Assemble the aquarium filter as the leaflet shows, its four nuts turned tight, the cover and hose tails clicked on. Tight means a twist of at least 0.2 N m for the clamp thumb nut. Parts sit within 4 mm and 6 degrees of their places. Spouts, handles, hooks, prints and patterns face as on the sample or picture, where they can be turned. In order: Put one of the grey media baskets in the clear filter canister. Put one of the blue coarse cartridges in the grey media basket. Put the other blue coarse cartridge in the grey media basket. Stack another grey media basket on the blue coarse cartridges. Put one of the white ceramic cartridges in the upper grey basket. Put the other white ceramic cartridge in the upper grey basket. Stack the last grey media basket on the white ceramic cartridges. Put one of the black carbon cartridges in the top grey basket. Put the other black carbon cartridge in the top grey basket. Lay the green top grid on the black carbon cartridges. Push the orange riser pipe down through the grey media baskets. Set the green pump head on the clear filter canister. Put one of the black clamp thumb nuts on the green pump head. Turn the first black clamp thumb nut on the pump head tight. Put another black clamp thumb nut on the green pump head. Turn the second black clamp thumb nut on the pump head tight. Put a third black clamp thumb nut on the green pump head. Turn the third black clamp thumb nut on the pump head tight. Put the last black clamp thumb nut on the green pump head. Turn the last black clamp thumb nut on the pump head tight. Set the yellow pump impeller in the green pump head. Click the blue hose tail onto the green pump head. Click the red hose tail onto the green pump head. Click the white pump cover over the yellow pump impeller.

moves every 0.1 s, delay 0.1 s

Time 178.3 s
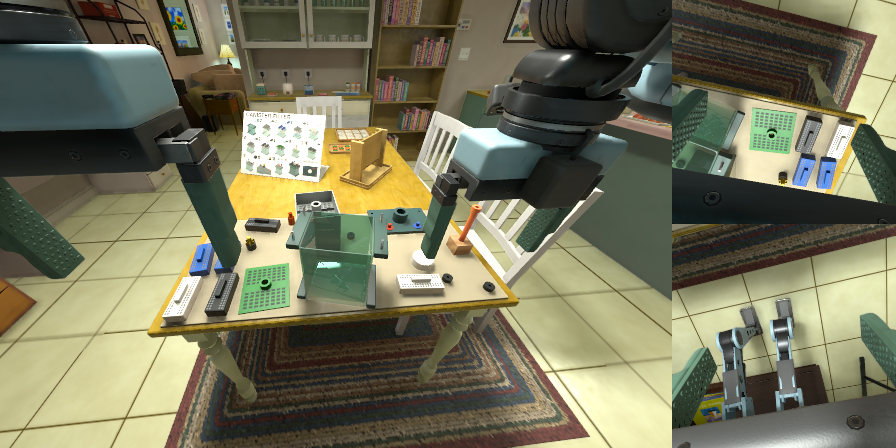C539 R542548296500600499600500508110e614511276 L465533278500600500400500491110e392499260

hold
R500497500e499506505 L500497500e501506507
R500490499e497513513 L500490499e504513518
R500482500501500500500e494513516 L500483500501500500500e507513524
R500476500e492506514 L500477500e510507522
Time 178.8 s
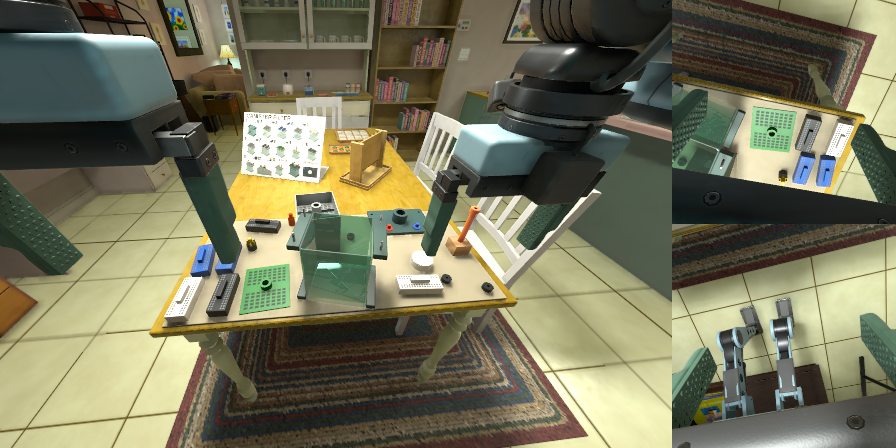C539 R542547297500600499600500508110e613516280 L465532278500600500400500492110e393504265

R501472500e490501512 L500472499e512500517
R501472500e491496508 L500473499e509490507
R500480499500500500500e494491503 L500480500e503484500
R500481499e497484498 L500480500e501480496
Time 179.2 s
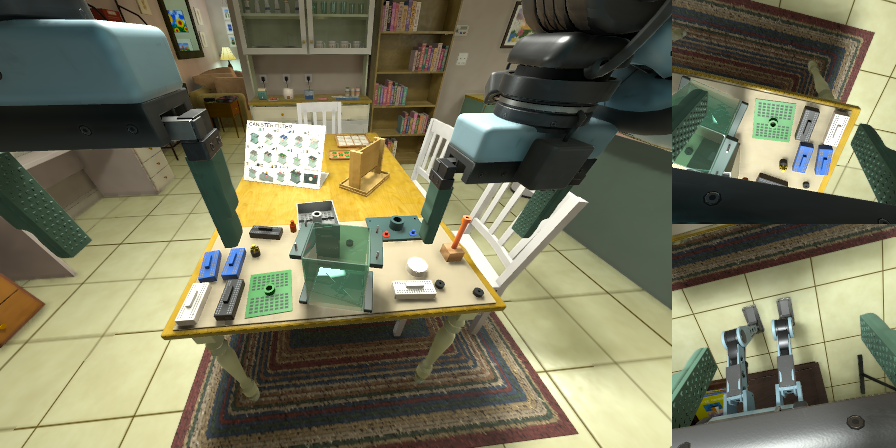C539 R541545300500600500600500509110e609526288 L465531281500600501400500492110e397513275

R500478500e499479495 L500478500e500477494
R500483501e500480494 L500484500e500481494
R499493502499500500500e501487495 L499493502499499500500e498488495
R499501502 L499500503
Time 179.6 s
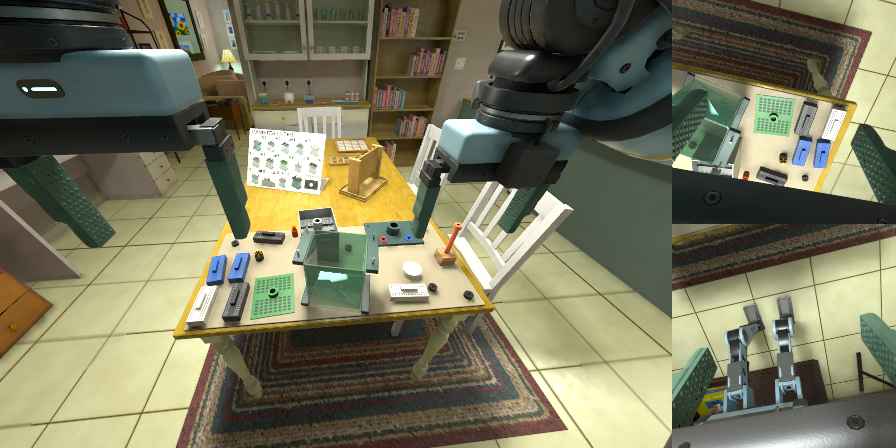C539 R541549306500600500600500508110e608530292 L465534287500600501400500492110e397516278

R500502501499500500500
hold
hold
hold
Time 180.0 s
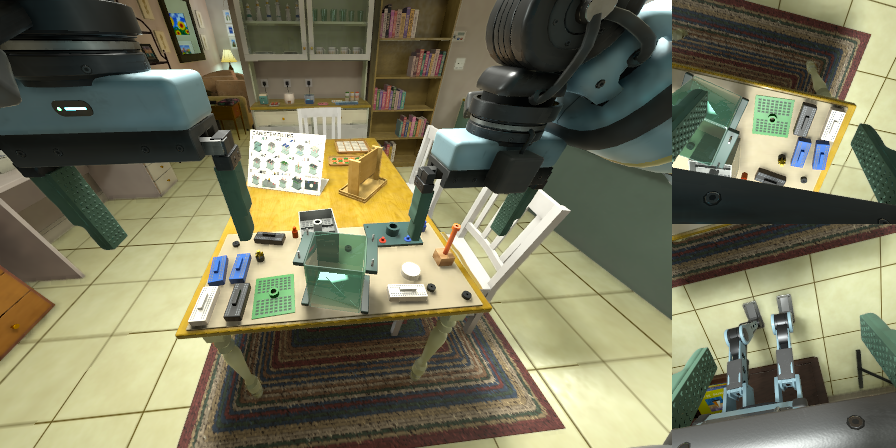C539 R541551307500600499600500509110e608530292 L464536288500600500400500491110e396517278

B500499500
B503496500
B506491500
B510486500
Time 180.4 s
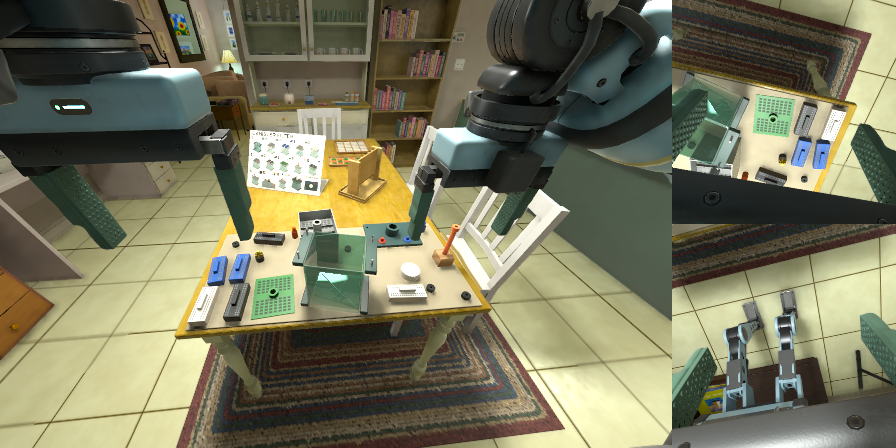C538 R541550307500600499600500508110e608530292 L464535288500600500400500491110e396517278

B513480500
B516476500
B518472500
B520469500
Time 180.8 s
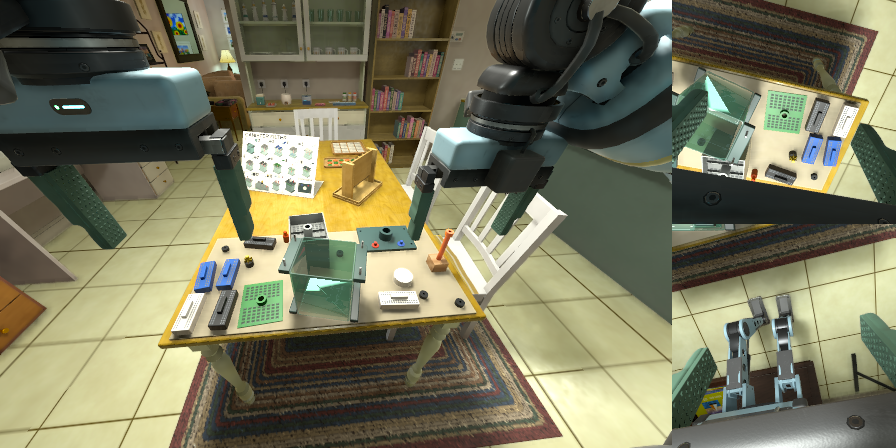C539 R541550307500600499600500508110e607530291 L464535288500600500400500491110e395517277

B522466500
B523464500
B524464500
B524464500
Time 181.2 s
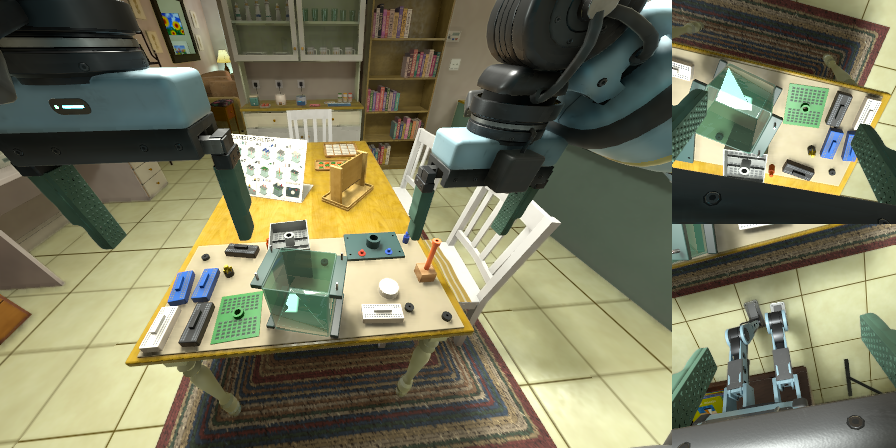C539 R541550307500600499600500508110e606530291 L464535288500600500400500491110e394517277

B523465500
B522466500
B520469500
B518472500
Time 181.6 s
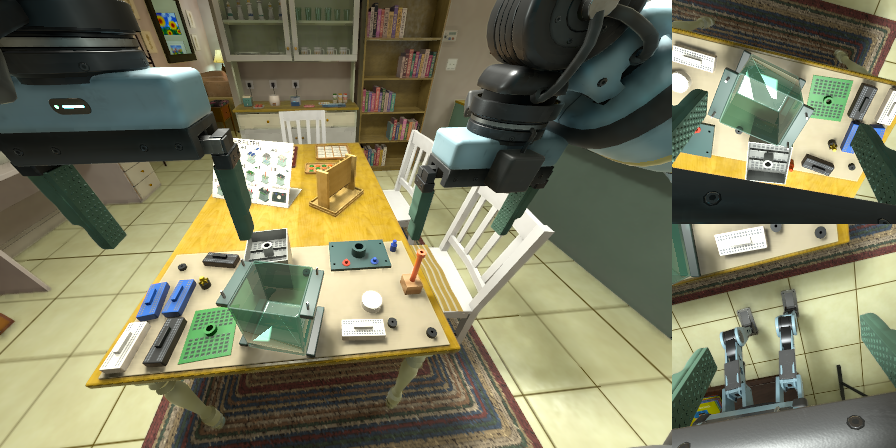C539 R541550307500600499600500508110e608530292 L464535288500600500400500491110e396517278

B516475500
L499500499 B514480500
B510485500
B507490500
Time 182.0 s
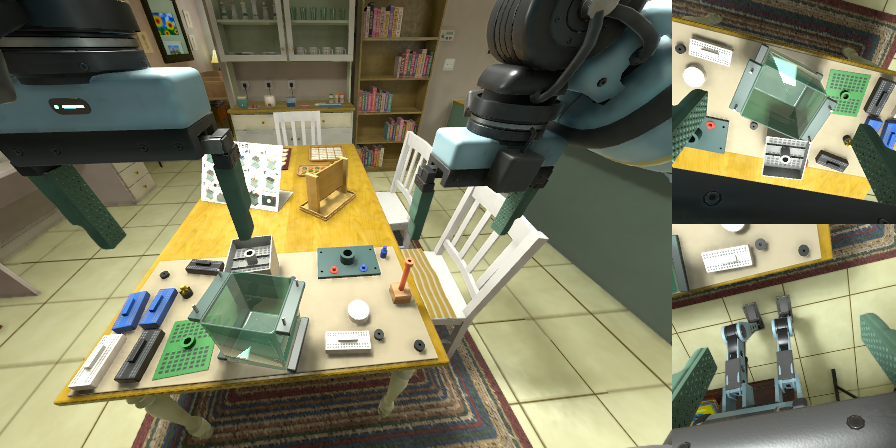C539 R541550307500600499600500509110e607530291 L464535288500600500400500491110e395517277

B503495500
hold
hold
hold
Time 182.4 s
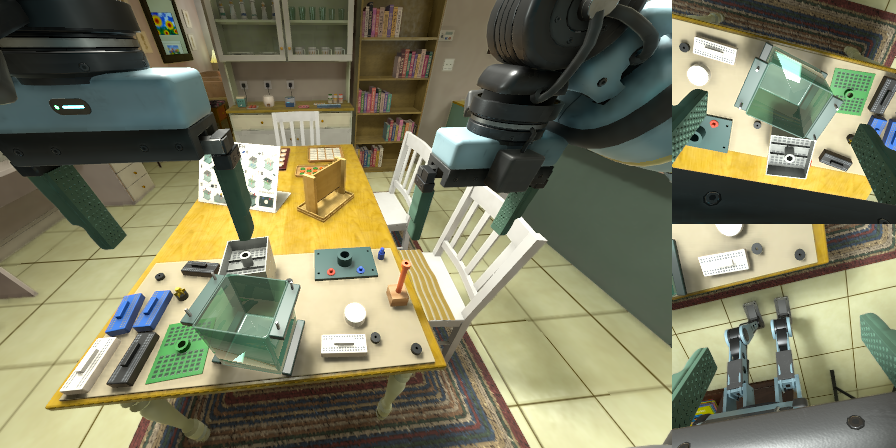C539 R541550307500600499600500509110e608530292 L464535288500600500400500491110e396517278

hold
hold
hold
hold
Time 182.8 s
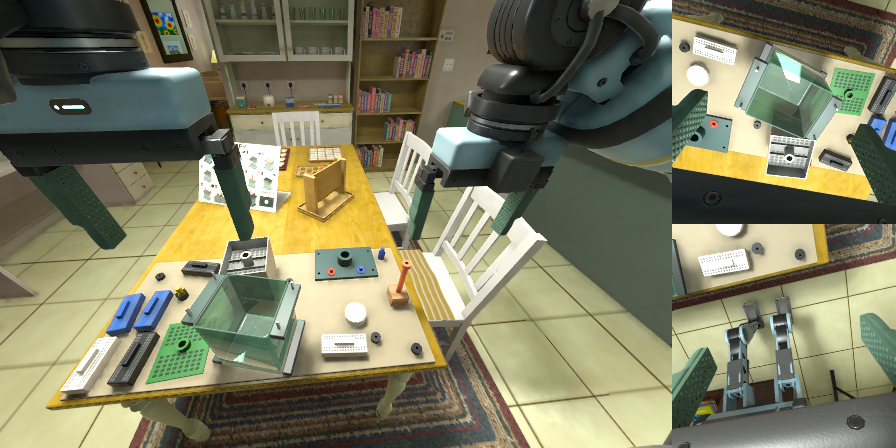C539 R541550307500600499600500508110e608530292 L464535288500600500400500491110e396517278

L496501510500498500460e496497496
L491504522499494500460e492494492
L486514534498483500460e489489487
L483524542498470499460e486485482
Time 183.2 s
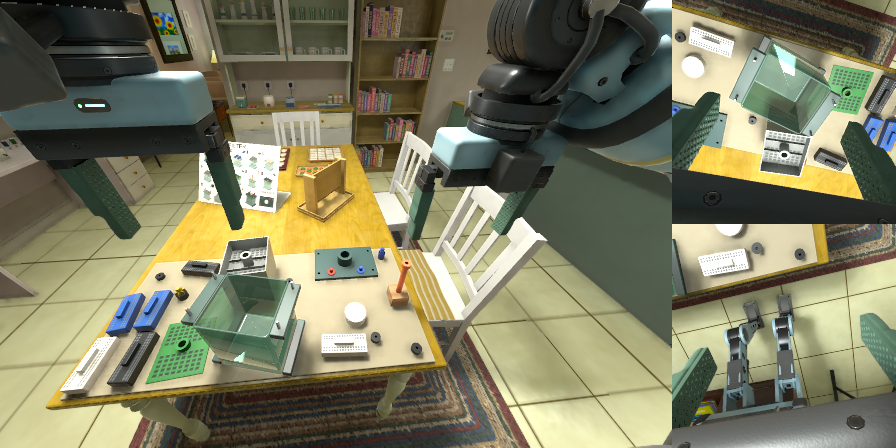C539 R541550307500600499600500508110e608530292 L462537295500600499401500484086e394516277

L482529543498459499468e490492488
L484528540498453498500e494503497
L486529537498451498500e495509501
L487530536498450497500e496510502
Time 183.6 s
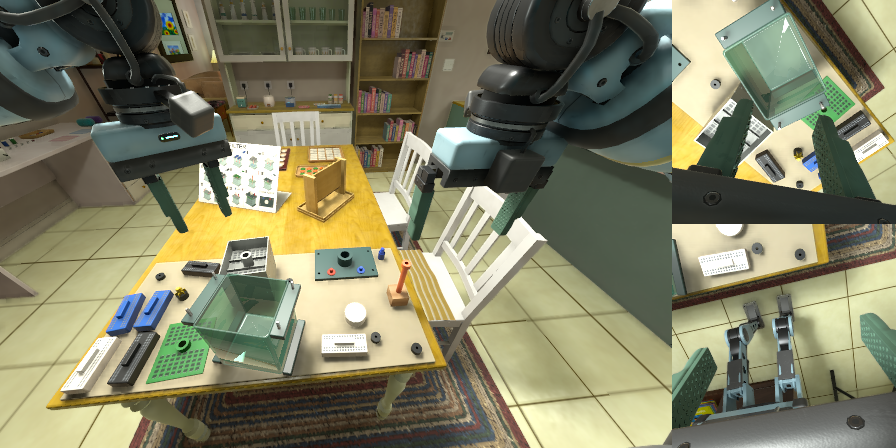C539 R541550307500600499600500508110e608530292 L455549313504600496430500429047e391513272

L487530536499450497500e497510503
L487532536500450497500e497511503
L488532535501450497500e497517506
L487534534501450497500e497519506
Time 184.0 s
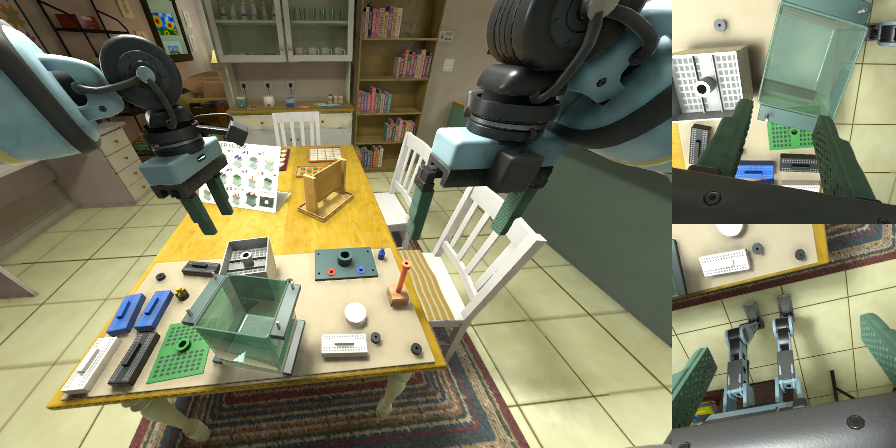C539 R541550307500600499600500509110e608530292 L450561327510599499488500401047e389518274

L488532534502450497500e499513504
L487535534502450497500e501512505
L488536533503450497500e503511506
L488537531504450498500e505510507
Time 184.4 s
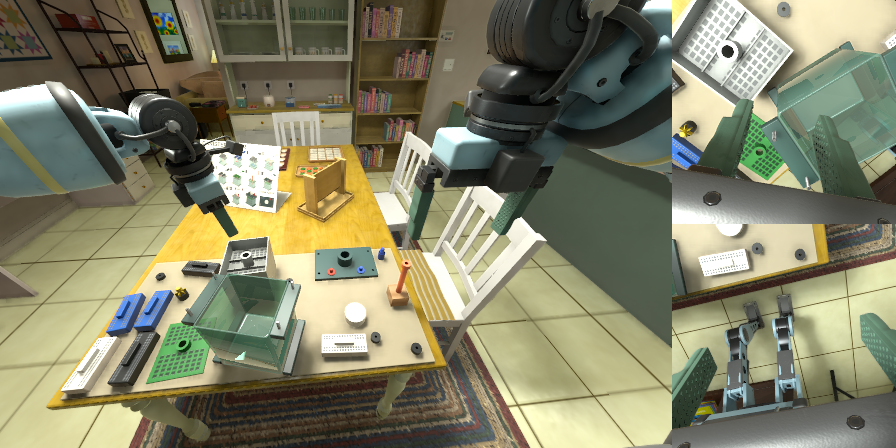C539 R541551307500600499600500508110e608530292 L444577344512599510567500426047e389525276

L488539529504451499500e508511509
L488540528504452499500e512513512
L489547526504457499500e515517514
L490551522503465500500
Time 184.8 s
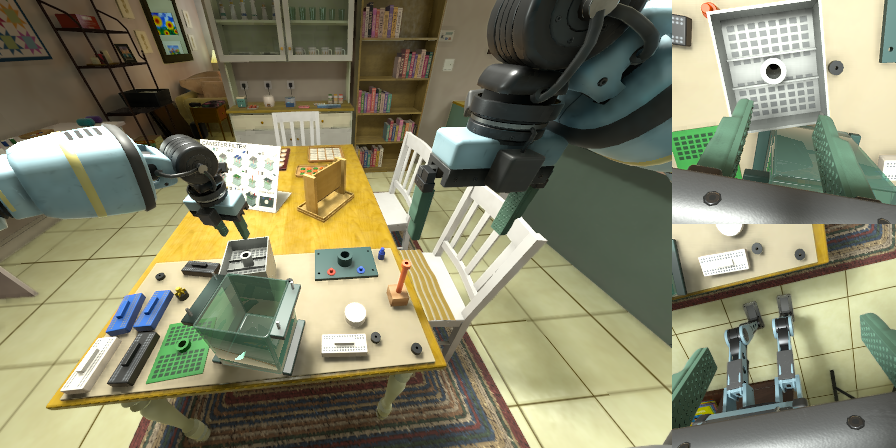C539 R541550307500600499600500508110e608530292 L438595357502598521600500490047e393529281

L494544514502478500500
L498533506501491500500
L499518502
hold
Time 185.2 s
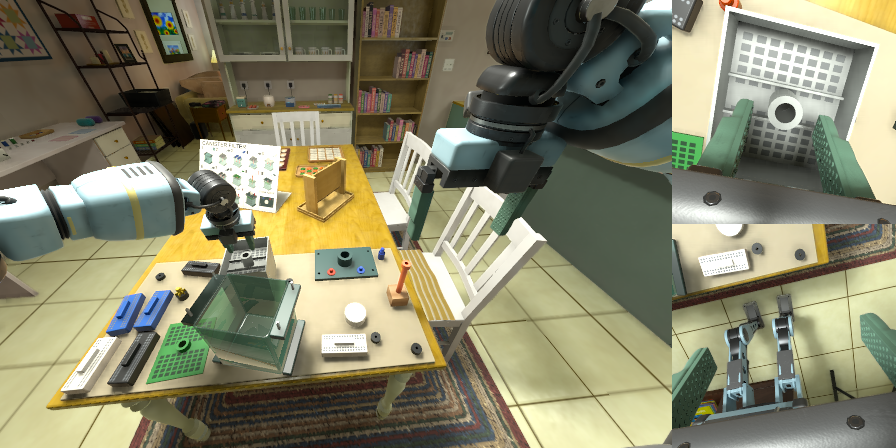C539 R541551307500600499600500509110e608530292 L436612362497597522598499518047e398538285

hold
L501500499500500500500
hold
hold
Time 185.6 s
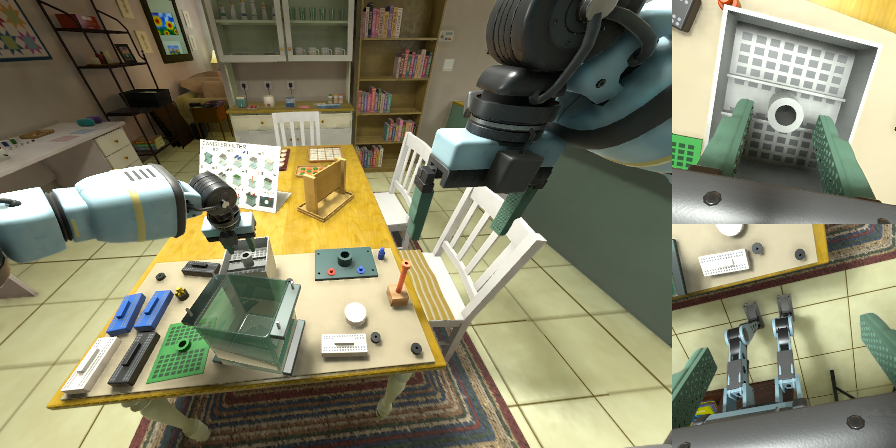C539 R541551307500600499600500509110e608530292 L436612362497597523598499518047e398539286

L501507502
L502514504
L502517503
L501513501501499500500
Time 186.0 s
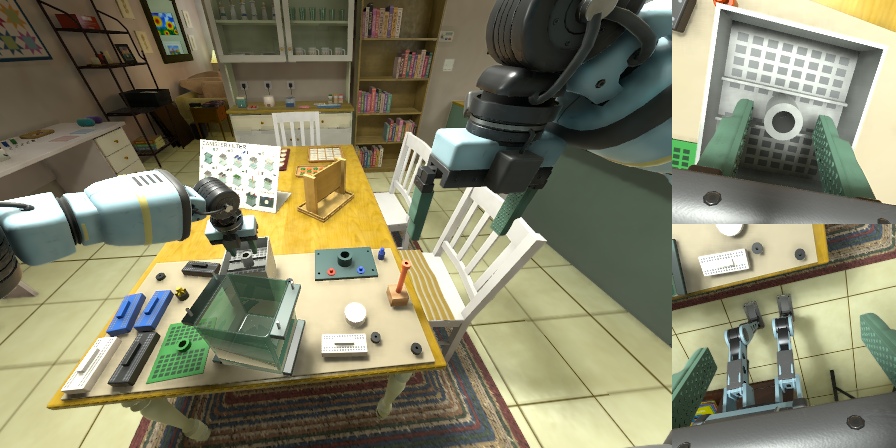C539 R541551307500600499600500508110e608530292 L436616363497597523598499518047e399541286

L500509499
hold
hold
L500499501500500500460
L500500501500500500460
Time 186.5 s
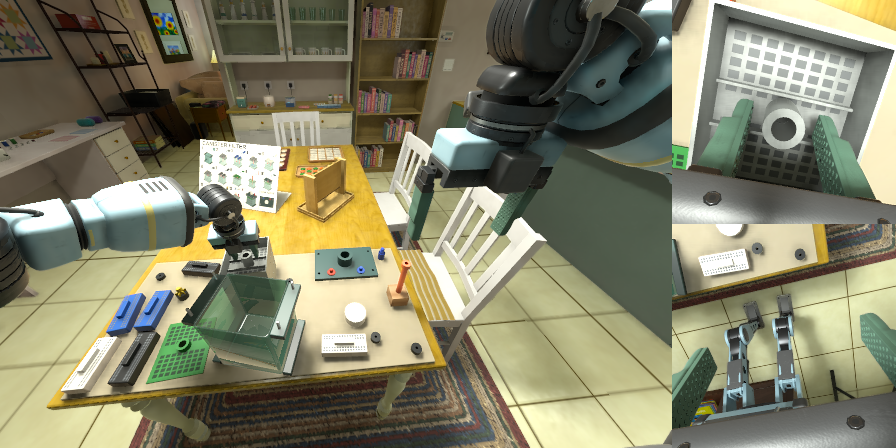C539 R541551307500600499600500508110e608530292 L436619363496597523598499518047e400543287

L500500500500501500460
L500500500500501500469
L500500500
hold
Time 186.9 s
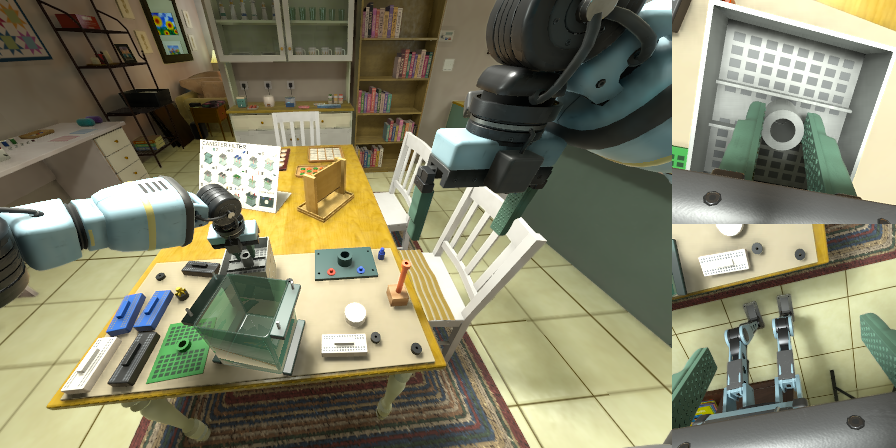C539 R541551307500600499600500508110e608530292 L436619363497597523598499518029e400543287

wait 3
L501489503
L502477506500503500500
L506460508500514500500
L510452505500527500500
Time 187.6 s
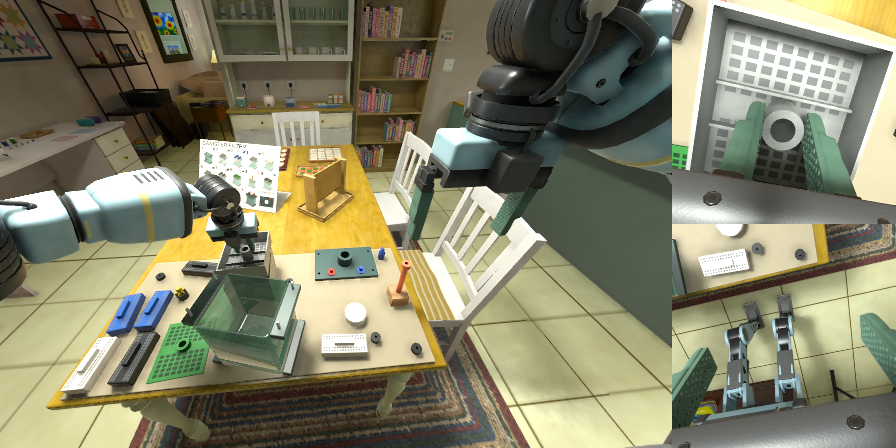C539 R541551307500600499600500508110e608530292 L437613365498597524599499513029e400541287

L513449494500537500500
L515455479499544500500
L516464465500548500500e477485484
L516472456500549500500e475487481
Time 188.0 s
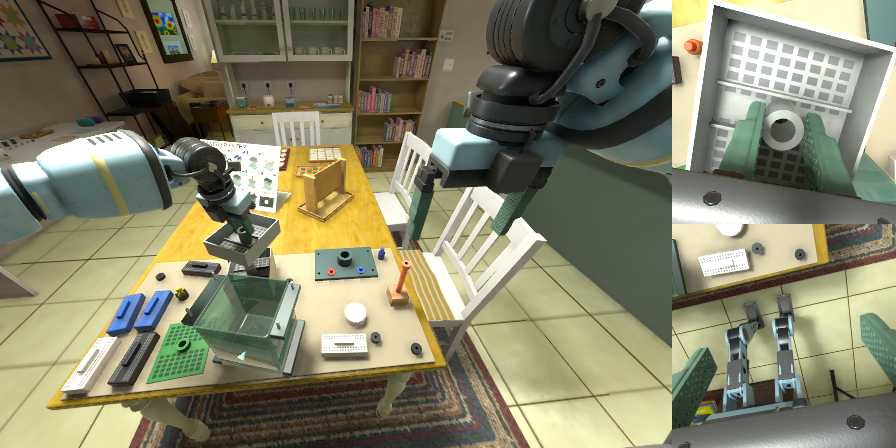C539 R541551307500600499600500509110e608530292 L443592360510597521590500457029e396533284

L516480450500548500500
L516485448499548499500
L515494446499548499500
L513500446499546500500
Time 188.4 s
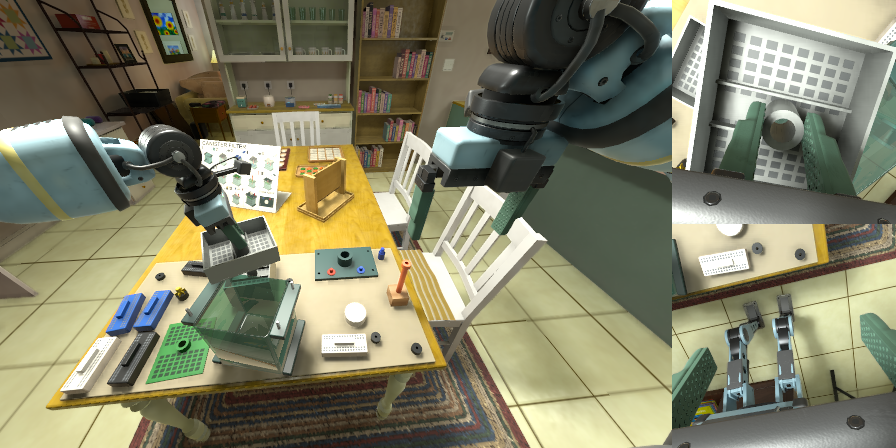C539 R541550307500600499600500508110e608530292 L449584341521597512547500411029e386530276

L511509449499538500500
L509516457499528500500e490506492
L506520473499516500500
L503520487499506500500
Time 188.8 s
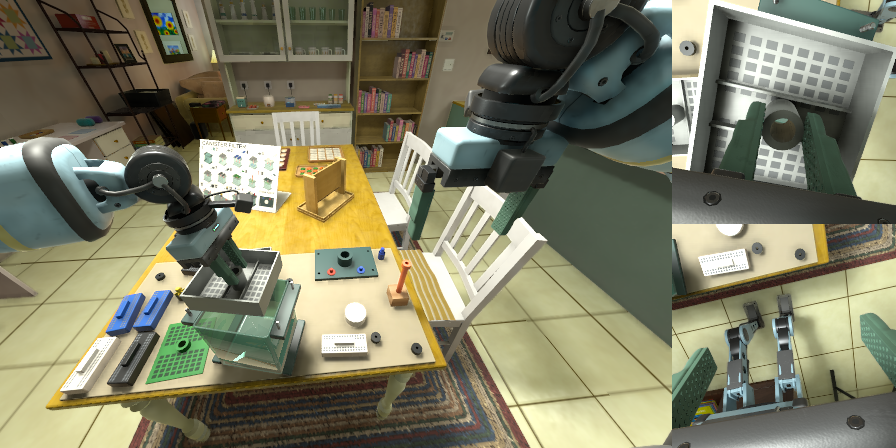C539 R541550307500600499600500508110e608530292 L454588318524597498488500401029e380533271

L501513495
L500504499500500500500
hold
hold
L501506500
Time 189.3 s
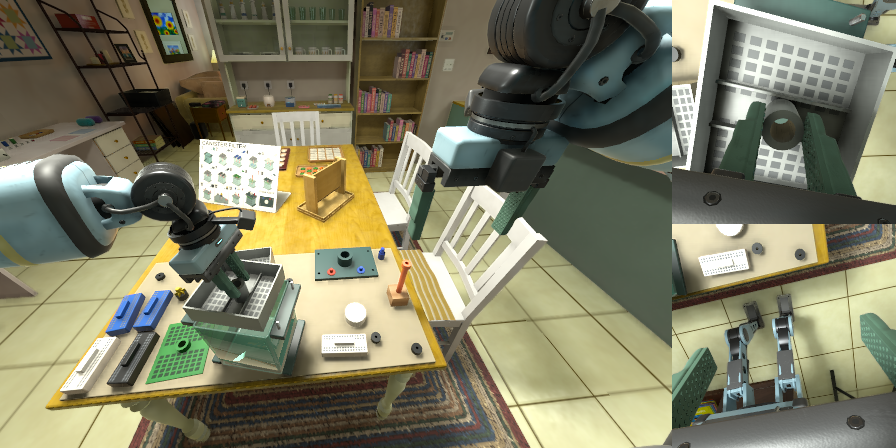C539 R541550307500600499600500508110e608530292 L454592316524597496486500401029e379535271

L501511500500499500500
L501512499
L500509500
L500506500
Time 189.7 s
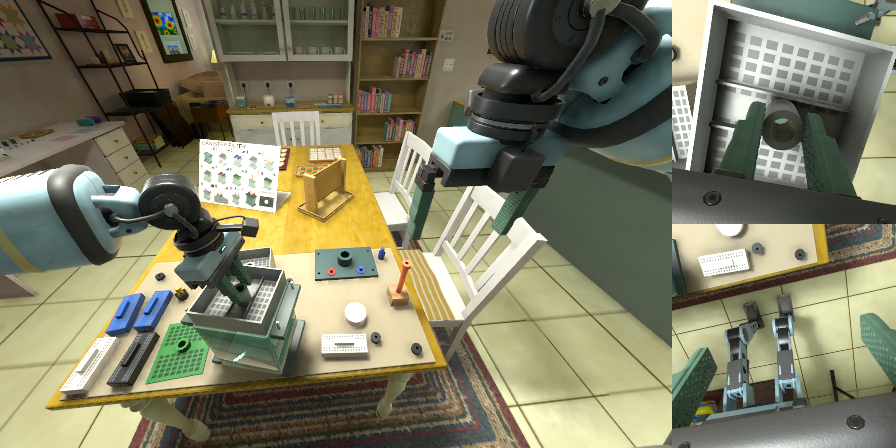C539 R541550307500600499600500508110e608530292 L455597316524597497487500401029e379537271

hold
hold
hold
L500510500
L500521500
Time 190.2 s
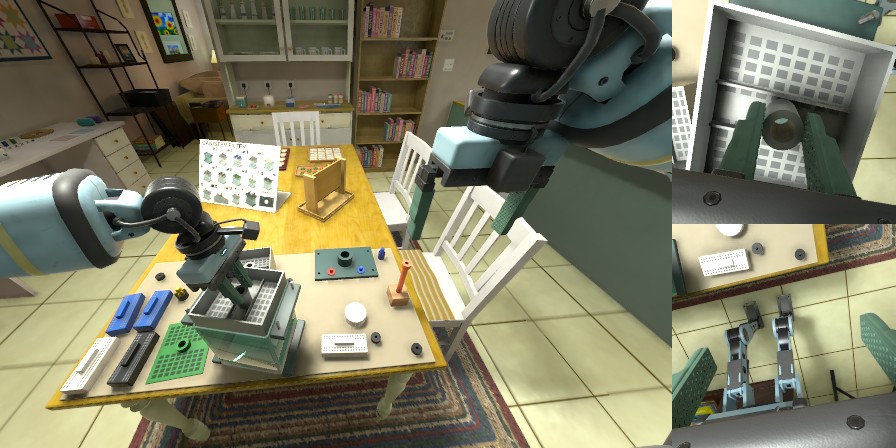C539 R541550307500600499600500508110e608530292 L455598316524597497487500401029e379537271

L500528500
L500530501e501511502
L500531500e501511502
L499530500e502512502
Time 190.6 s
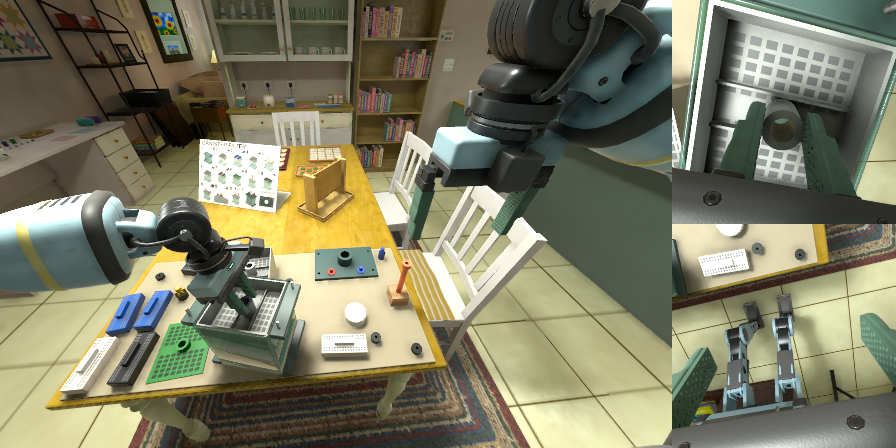C539 R541550307500600499600500508110e608530292 L455607316524597496487500401029e380542272

L499531500
L500530501
L500532500
L500531500
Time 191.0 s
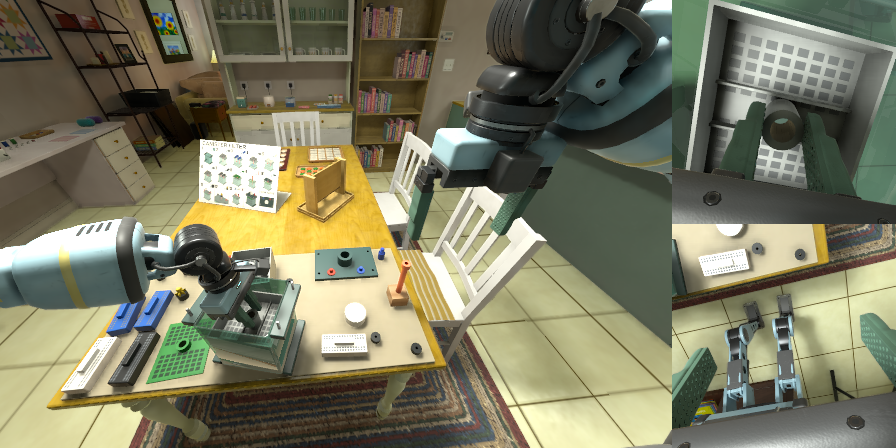C539 R541551307500600499600500508110e608530292 L455623316524597496487500401029e381549274

L500530499
L500527500
L500520500
L500512500
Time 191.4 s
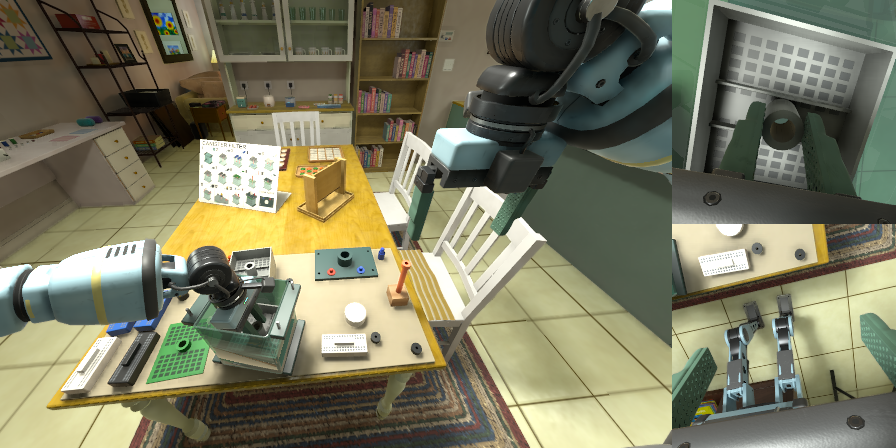C539 R541551307500600499600500508110e608530292 L455636316524597497487500401029e383556275

L500506500
hold
hold
hold
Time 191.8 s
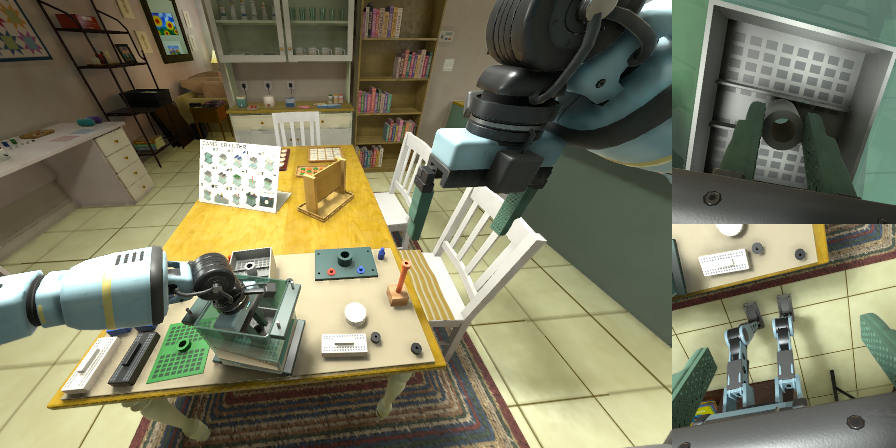C539 R541551307500600499600500508110e608530292 L455639316524597497487500401029e384557275

L500501500500500500515
hold
hold
hold
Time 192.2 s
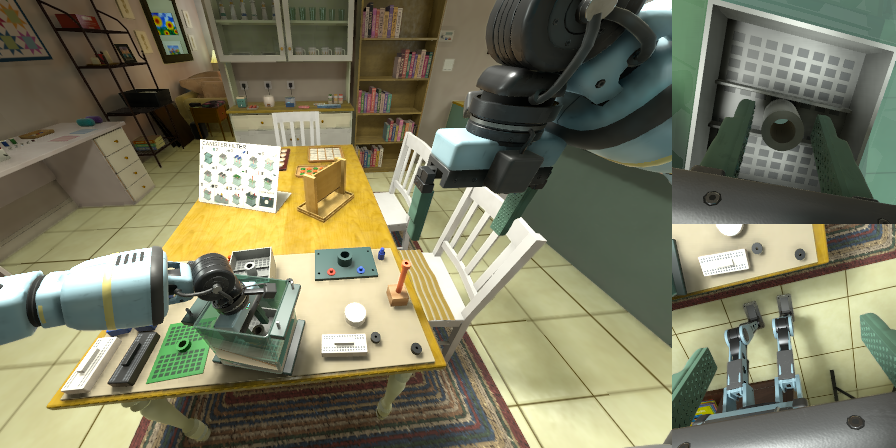C539 R541551307500600499600500508110e608530292 L455640316524597497487500401044e384558275

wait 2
L500490500e499491501
L500478500
L500462500
L500450500
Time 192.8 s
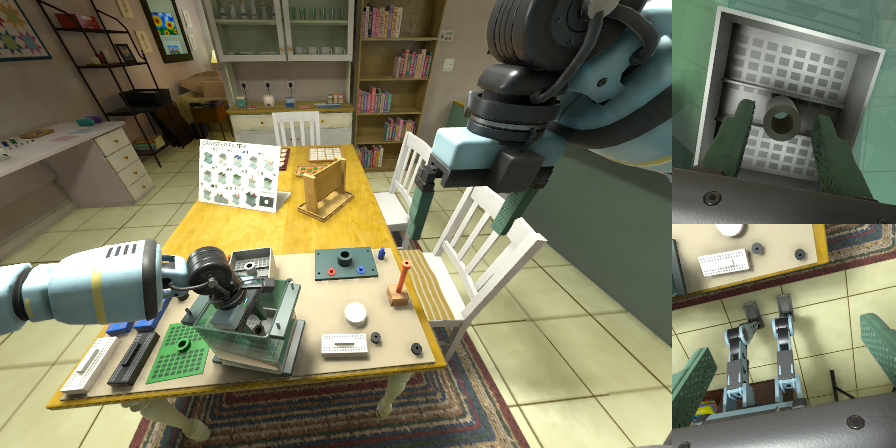C539 R541550307500600499600500508110e608530292 L455633316524597497487500401044e383554275

L499440501
L494436502500497500500e491469491
L478442505500486499500e485471482
L460452509500474499500
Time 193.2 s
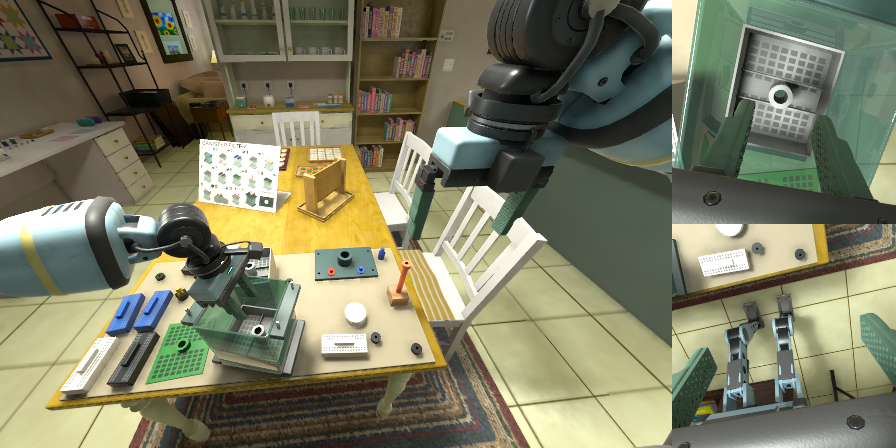C539 R541550307500600499600500508110e608530292 L452607317524597498491501400044e379542272

L451466511500463499500
L448481512500455499520
L448488513500451499500
L448493513500449499500e484498473
